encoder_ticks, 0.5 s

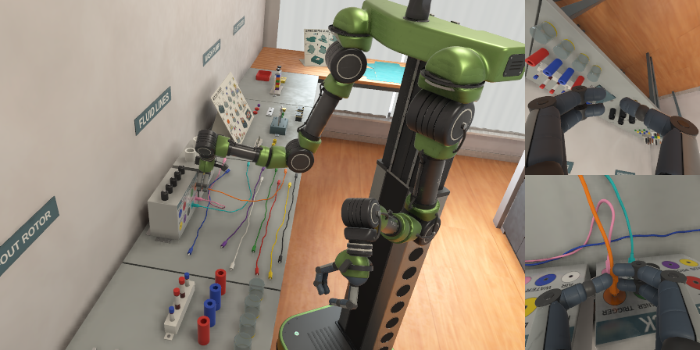R joints 20 12 91 -33 -101 -86, 511 -417 950, 15 8 -99, 47 87 14, 2, tips 0 -8 126, 12 9 129, -12 12 130. L joints 15 -17 142 -30 -97 -95, 399 337 1088, 47 -6 -88, -16 97 -15, 17, tips 0 18 129, 12 -16 130, -12 -16 130. Torso joints 758. Base. Camera 865 930 1895, -35 -77 -53, -93 37 7
2270,2180,3088,1674,894,1070,2,0,-8,126,12,9,129,-12,12,130,2221,1859,3660,1709,947,966,17,0,18,129,12,-16,130,-12,-16,130,758,0,0,2048

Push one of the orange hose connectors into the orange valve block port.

2278,2242,3002,1676,896,1072,0,0,10,112,12,-9,118,-12,-7,119,2215,1863,3656,1705,944,969,18,0,18,129,12,-17,130,-12,-17,130,758,0,0,2048
